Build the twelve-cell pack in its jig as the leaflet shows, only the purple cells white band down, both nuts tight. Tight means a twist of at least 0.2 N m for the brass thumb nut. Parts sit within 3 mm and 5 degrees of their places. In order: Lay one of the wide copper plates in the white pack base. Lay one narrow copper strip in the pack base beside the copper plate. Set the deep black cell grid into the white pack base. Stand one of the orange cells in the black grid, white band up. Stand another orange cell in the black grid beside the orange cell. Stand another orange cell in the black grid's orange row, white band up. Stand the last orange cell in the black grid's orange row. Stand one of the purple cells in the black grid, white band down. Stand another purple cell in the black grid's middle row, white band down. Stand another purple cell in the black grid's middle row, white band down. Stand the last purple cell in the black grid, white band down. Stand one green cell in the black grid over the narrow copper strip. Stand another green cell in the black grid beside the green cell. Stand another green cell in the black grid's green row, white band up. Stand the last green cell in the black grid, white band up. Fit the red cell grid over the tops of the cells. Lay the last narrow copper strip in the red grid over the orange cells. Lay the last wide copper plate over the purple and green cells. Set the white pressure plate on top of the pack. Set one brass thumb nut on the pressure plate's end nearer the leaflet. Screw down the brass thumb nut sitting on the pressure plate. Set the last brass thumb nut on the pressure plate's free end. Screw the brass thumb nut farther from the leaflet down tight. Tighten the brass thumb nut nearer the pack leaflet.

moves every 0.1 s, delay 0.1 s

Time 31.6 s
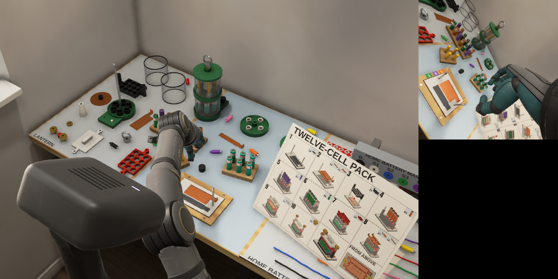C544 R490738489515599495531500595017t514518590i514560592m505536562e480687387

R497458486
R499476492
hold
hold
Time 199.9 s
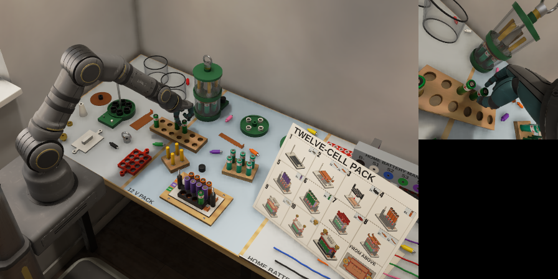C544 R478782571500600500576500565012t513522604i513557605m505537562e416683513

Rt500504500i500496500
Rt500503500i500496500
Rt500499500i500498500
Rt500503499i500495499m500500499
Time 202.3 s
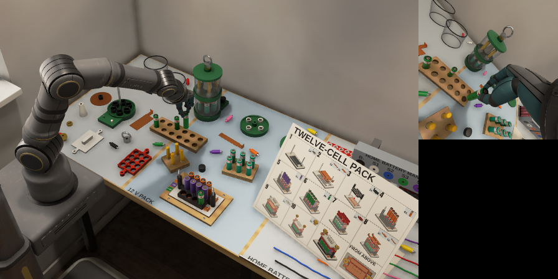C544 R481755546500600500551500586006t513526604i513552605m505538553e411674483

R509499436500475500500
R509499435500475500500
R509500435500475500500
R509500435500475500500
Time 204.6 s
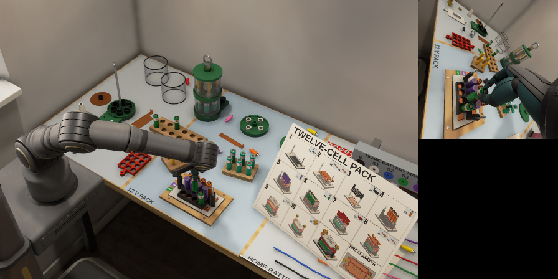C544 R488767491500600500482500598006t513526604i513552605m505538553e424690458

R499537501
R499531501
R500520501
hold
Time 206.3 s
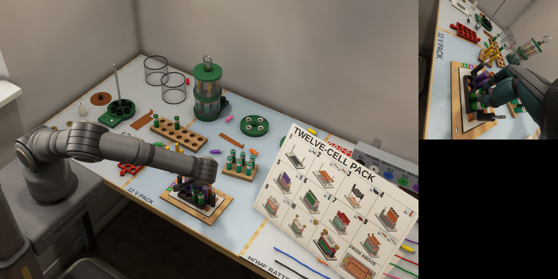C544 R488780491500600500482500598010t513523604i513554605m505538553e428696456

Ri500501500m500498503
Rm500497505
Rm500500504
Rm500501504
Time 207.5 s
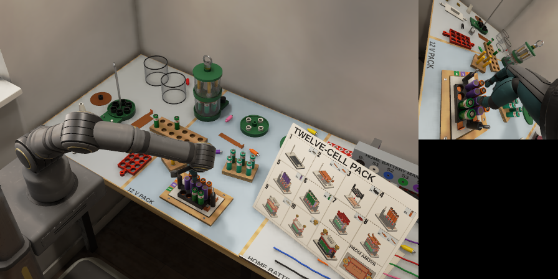C544 R487770498500600500484500599015t512520604i512559605m505536562e425691458

R484497575500507500500
R484499576500507500500
R484499577500508500500
R484500577501508500500
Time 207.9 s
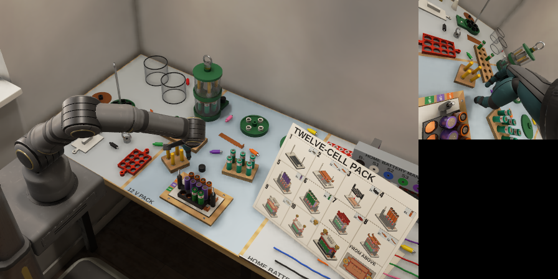C544 R482769521500600499491501600015t512520604i512560605m505536562e424686466

R484500577501508500500
R484500576501507500500
R484499576501507500500
R484500576500507500500
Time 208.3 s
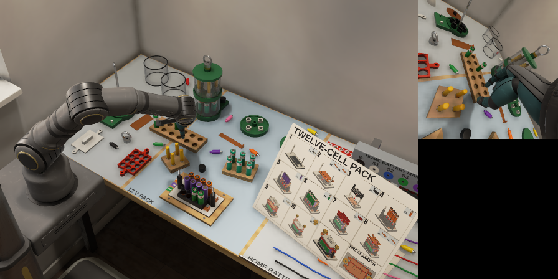C544 R477769545500600500499500600015t512520604i512560605m505536562e426684476

R485501574500507499500
R486502571500506499500
R488510556501505499500
R492520537
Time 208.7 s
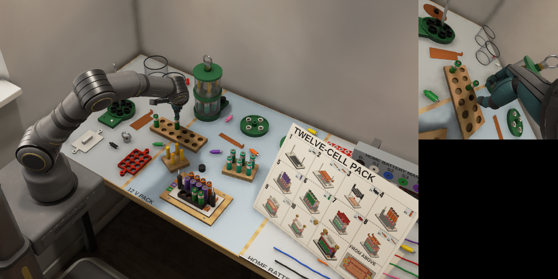C544 R472770568500600499506501600015t512520604i512560605m505536562e428685489

R496521519
R499516507
R500507503500500500500
hold
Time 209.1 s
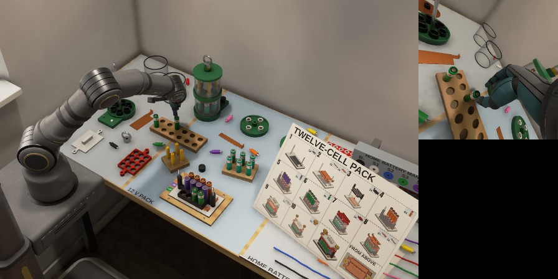C544 R471776575500600500508500600015t512520604i512560605m505536562e431688496

R500500500
hold
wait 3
R500507500
R500514499
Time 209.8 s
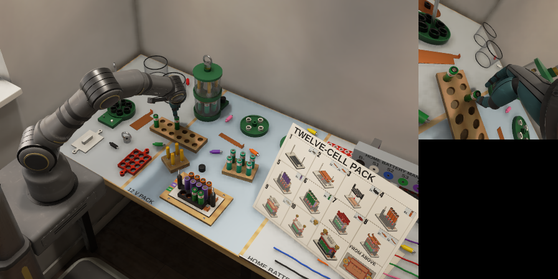C544 R471776575500600500508500600015t512520604i512560605m505536562e431689496

R500519499
R500518499
R500513500
hold
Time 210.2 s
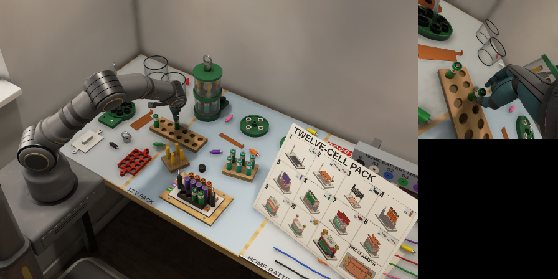C544 R471781575500600500508500600015t512520604i512560605m505536562e433691496

hold
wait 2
Rt500504500i500495500
hold
Ri500495500
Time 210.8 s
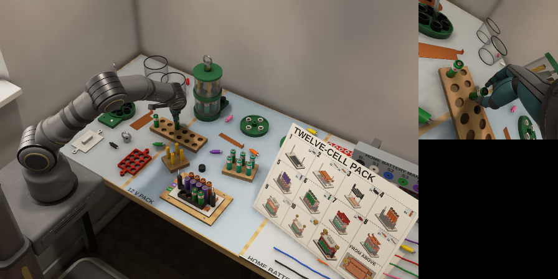C544 R471782575500600500508500600013t512521604i512558605m505536562e433692496

Rt500503500i500494500
Rt500503500i501495500
Ri501494500
Rt500501500i500497499
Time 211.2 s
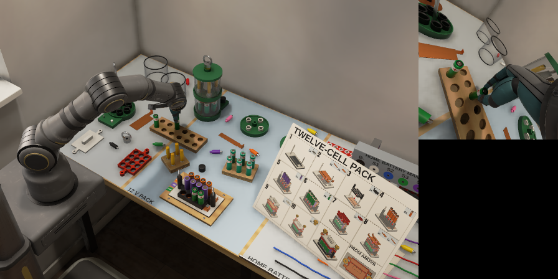C544 R471782575500600500508500600008t513524604i513553606m505536562e433692496

Rt501505499i501494498m500500499
Rt501509497i501491496m500500497
hold
Rt501510497i502491497m500500497
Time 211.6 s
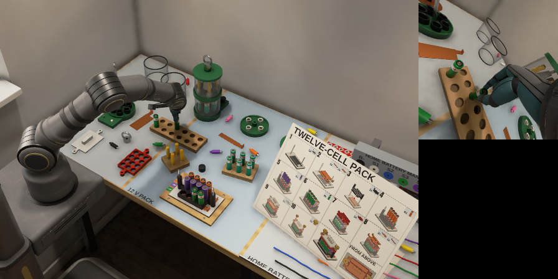C544 R471782575500600500508500600007t513524604i513551605m505537561e433692496

Rm500500497
hold
Ri501491498m500500497
hold
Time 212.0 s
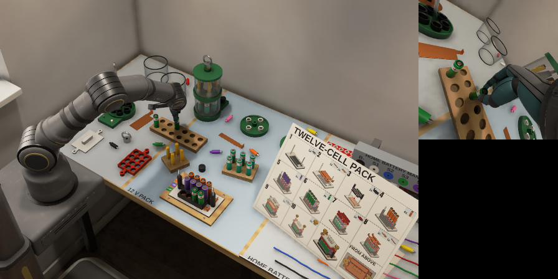C544 R471782575500600500508500600006t513525604i514551605m505537558e433692496

hold
R500482500m500500498
R500464499
R501444498
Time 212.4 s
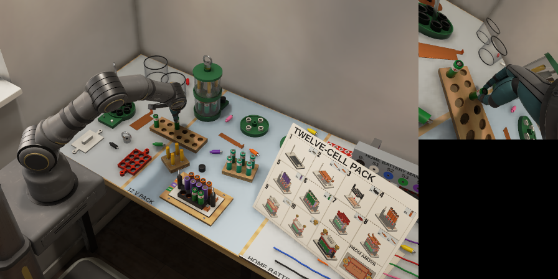C544 R471782575500600500508500600006t513525604i514551606m505537556e433691496

R501435494500499501500i501491497m500501498
R504438480500498501500
R506449462500496501500
R509467444500495500500
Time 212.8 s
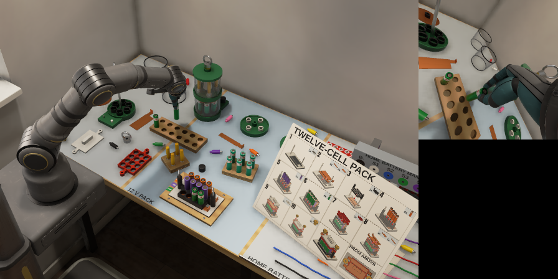C544 R471763574500600500508500600007t513525604i513551606m505538553e426683494

R510483433500493500500
R511494427500493500500
R512499425500493500500
R512500425500493501500e493500467
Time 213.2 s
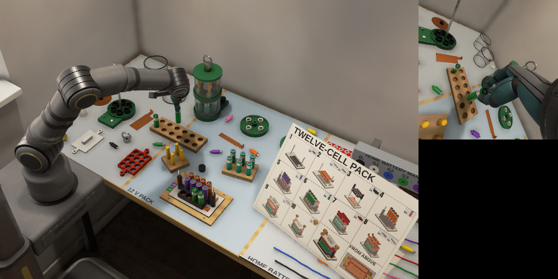C544 R474755555500600500502500600007t513525604i513551606m505538553e420679483

R512500425500492501500
R512500425500492501500
R512500425500492500500
R511500425499493500500
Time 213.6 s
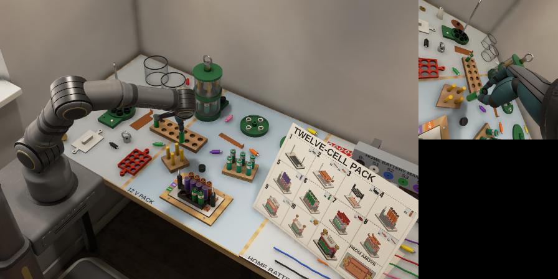C544 R479755528500600501492499600007t513525604i513551606m505538553e417679471

R511501426499493500500
R511504429499494500500
R510509436500494500500
R508518452
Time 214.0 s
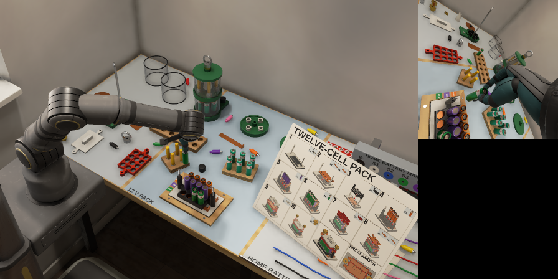C544 R482756505500600501485500599007t513525604i513551606m505538553e418682464

R505524469
R502521485
R501512494499499500500
hold
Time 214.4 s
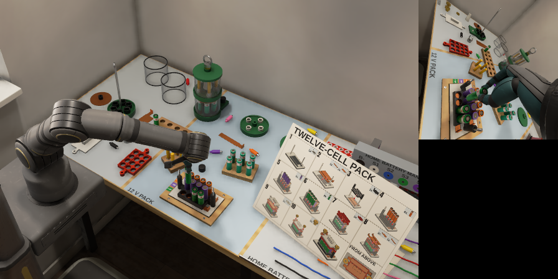C544 R484762495500600501482499598007t513525604i513551606m505538553e420685461

hold
hold
hold
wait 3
R500513501
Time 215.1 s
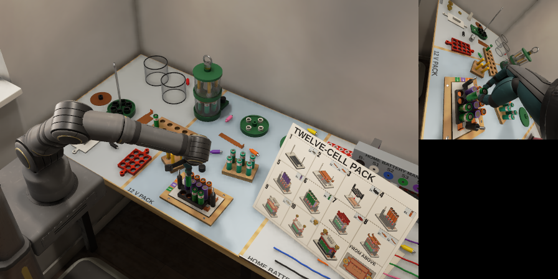C544 R484763494500600500482500598007t513525604i513551606m505538553e420686461

R500525501
R500537502
R500540502
R500537502
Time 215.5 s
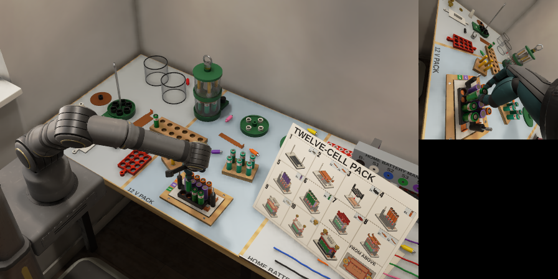C544 R484772495500600500482500598007t513525604i513551606m505538553e423689459

R500530502
R500519501
R500510501
hold
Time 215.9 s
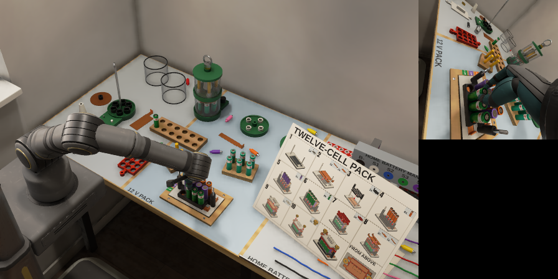C544 R484779495500600500482500598007t513525604i513551606m505538553e426692458

hold
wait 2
Rt501505499i501495499
Rt500499500i500499500
Ri500501500
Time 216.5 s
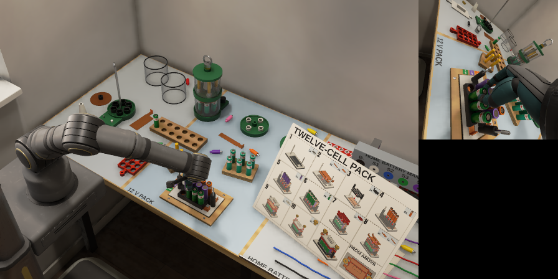C544 R484780495500600500482500598007t513525604i513551606m505538553e426692458

Rt500498500i500501500
Rt500498500i500502500
hold
hold
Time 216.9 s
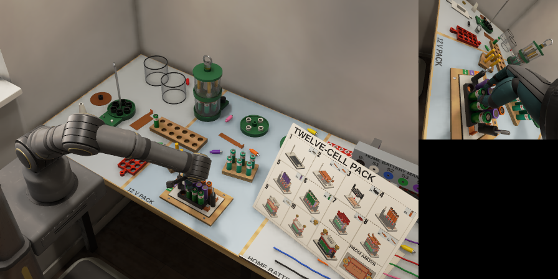C544 R484780495500600500482500598011t513522604i513553606m505538553e426692458

Rt500501500i500503499m500498503
Rm500499503
Rm500499506
Ri499501500m500500505
Rm500500504
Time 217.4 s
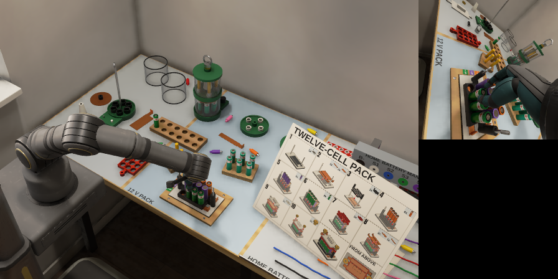C544 R484780495500600500482500598011t513523604i513555605m505536556e426692458

hold
hold
R500484502t500497500i500504500m500500501
R499470506i500505500m500500502
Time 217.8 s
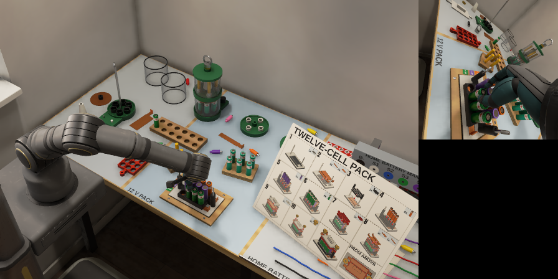C544 R484780495500600500482500598011t513523604i513556605m505536560e426692458

R493465521500502500500i500504500
R485471539500503500500i500501500
R479483555500505501500i500499500
R476492564500506501500
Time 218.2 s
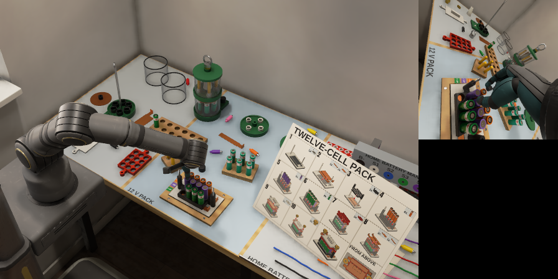C544 R481770502500600500483500599015t513520604i513560605m505536562e422687461

R475497567500506501500
R475499567500507500500
R474500568500507500500
R474500567500507500500
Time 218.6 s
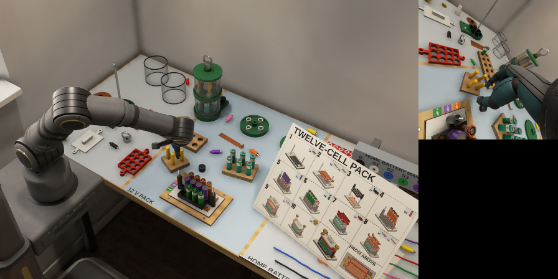C544 R473769522500600500490500600015t513520604i513559605m505536562e419681468

R474500568500507500500
R475500567501506500500
R475500568501506500500
R475499568501506500500
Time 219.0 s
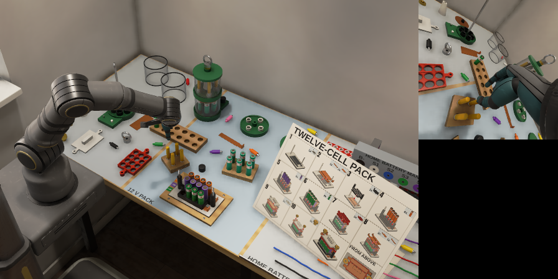C544 R465769544500600500498500600015t513520604i513559605m505536562e418679476

R475499568500507500500
R475499567500507500500
R476502563500506500500
R478505557501505500500
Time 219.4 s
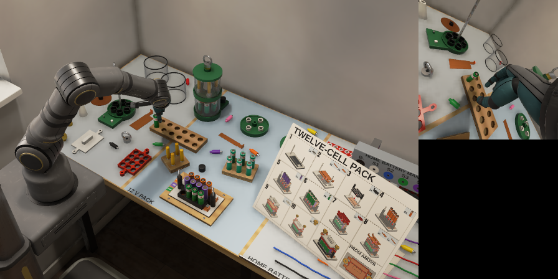C544 R457769565499600499505501600015t513520604i513559605m505536562e419678487

R484514542
R490521526
R496519512
R499512504
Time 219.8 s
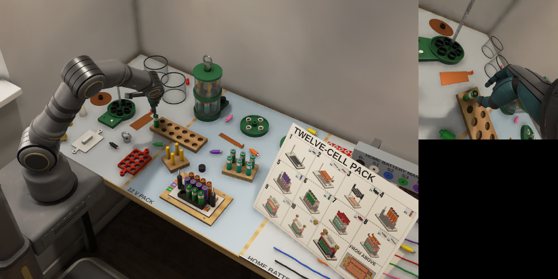C544 R452774578499600500508500600015t513520604i513559605m505536562e421680496

hold
hold
hold
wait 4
R500507500500500499500
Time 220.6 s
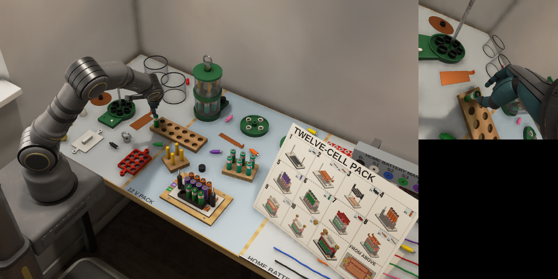C544 R452776578499600500508500600015t513520604i513559605m505536562e423682497

R500515499
R500520499
R500519499
R500513500
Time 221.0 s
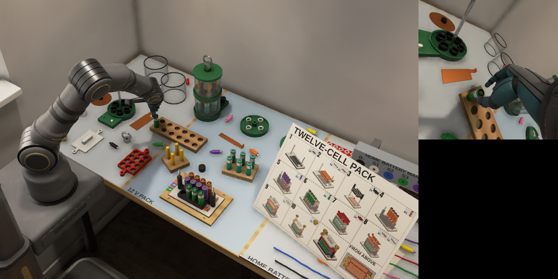C544 R452780578500600500508500600015t513520604i513559605m505536562e424683498

hold
hold
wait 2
Rt500502500i500498500
Rt500504500i500496500
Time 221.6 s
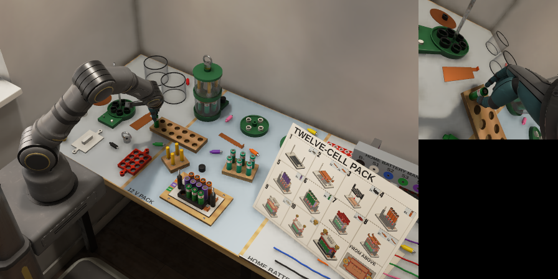C544 R452782578500600500508500600015t513520604i513559605m505536562e426685498

Ri500496500
Rt500503500i500496500
Rt500503500i500496500
Rt500503500i500496500
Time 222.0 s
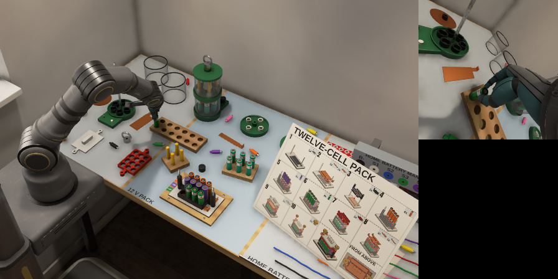C544 R452782578500600500508500600008t513524604i513554605m505536562e426685498

Rt500503500i501495500
Rt499500500i500499500
Rt500504499i501495498m500500499
Rt501508498i501491497m500500497
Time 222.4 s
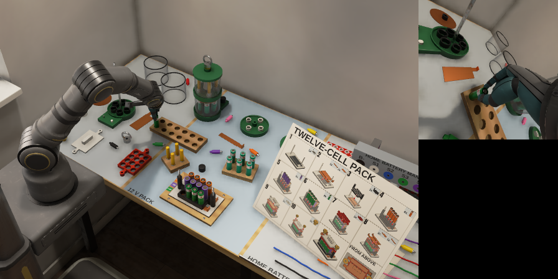C544 R452782578500600500508500600007t513525604i513553606m505536562e426685498

hold
Rt501510498m500500497
Rm500500497
hold
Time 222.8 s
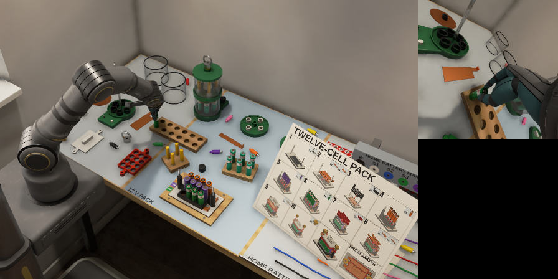C544 R452782578500600500508500600006t513526604i513552605m506536559e426685498

Rm500500497
hold
hold
R500483500i501491497m500500498
R500466500
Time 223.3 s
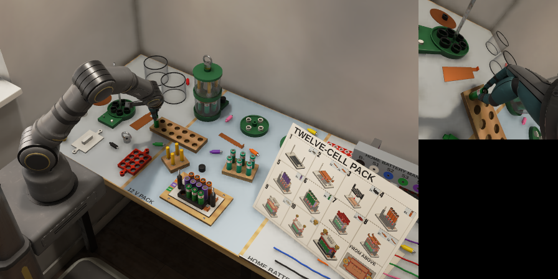C544 R452782578500600500508500600005t513526605i513552605m506536555e426685498

R501447499
R502438497499502500500m500501499
R507440487499507500500
R514448475500513500500
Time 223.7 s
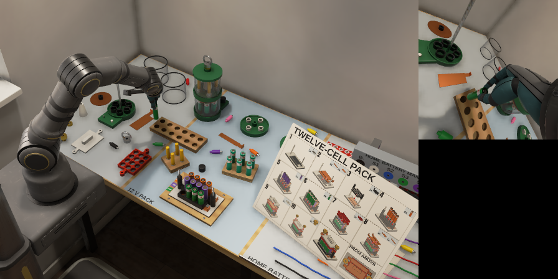C544 R452767578500600500509500600006t513526605i513552605m506537553e419679496

R519465463500518500500
R523480457500522500500
R523491453500523500500
R524497452500524500500
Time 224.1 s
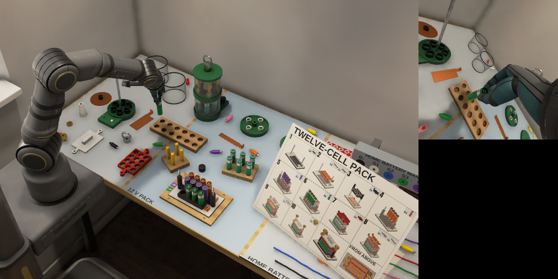C544 R458756567501600500528500596006t513526605i513552605m506537553e406672492

R523499450500524500500
R522500450500524501500
R521500449499525500500
R520500450499525500500
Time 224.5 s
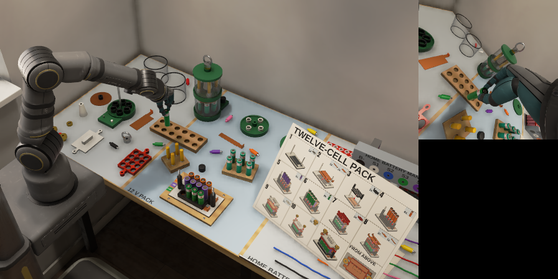C544 R466755549500600500555500584006t513526605i513552605m506537553e397669490

R519499449499525500500
R517499449500524500500
R516499448500524500500
R515500448500524500500
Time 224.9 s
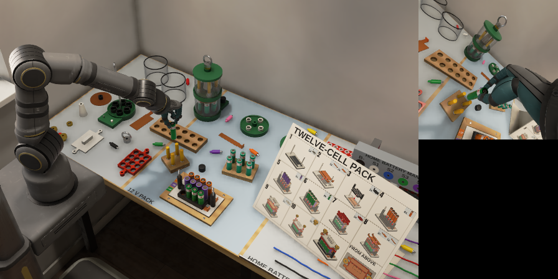C544 R472755533500600500575500566006t513526605i513552605m506537553e391668490

R514500448500524500500
R513500447500524500500
R512500447500524500500
R511501447499524500500
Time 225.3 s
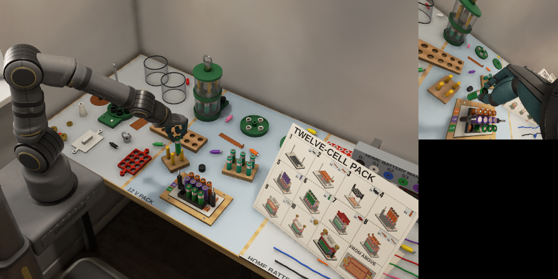C544 R476755519500600500588500547006t513526605i513552605m506537553e389668490

R510504448499523500500
R508509450499521500500
R505517461500516500500
R503523473500510500500
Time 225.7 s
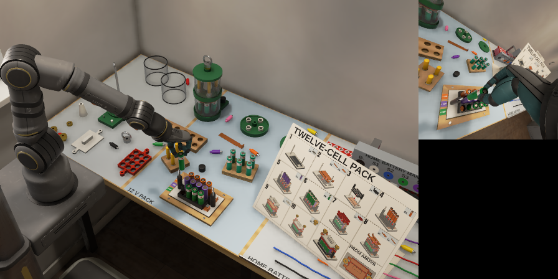C544 R479757503500600500597500524006t513526605i513552605m506537553e388667489

R502520486
hold
R500505499499501500500i501492498
hold
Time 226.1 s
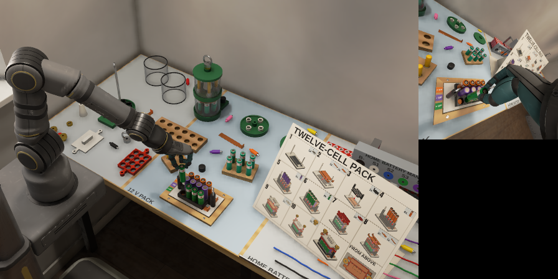C544 R479762497500600500598500518006t513526605i513552605m506537553e392668487

R500500501
hold
hold
hold
